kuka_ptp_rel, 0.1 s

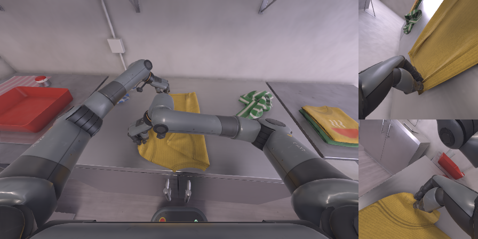R joints 60 28 -65 114 69 -61 -1, 404 166 23, 0 4 -100, -4 100 4, 0, tips 15 39 124, 24 52 125, 6 52 125, -13 48 121. L joints 66 31 -44 55 91 -63 -69, 748 97 20, 30 -3 -95, -6 100 -5, 0, tips 15 -37 124, 24 -52 125, 6 -52 127, -13 -48 121. Torso joints 602. Base. Head 0 49. Camera 128 0 484, 66 0 -75, 0 -100 0

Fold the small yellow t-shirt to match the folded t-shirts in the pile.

R: PTP_REL {A1 -0.55, A2 1.07, A3 0.84, A4 1.11, A5 0.40, A6 0.32, A7 -0.40}
L: PTP_REL {A1 0.06, A2 0.09, A3 0.04, A4 0.22, A5 -0.05, A6 -0.10, A7 0.22}
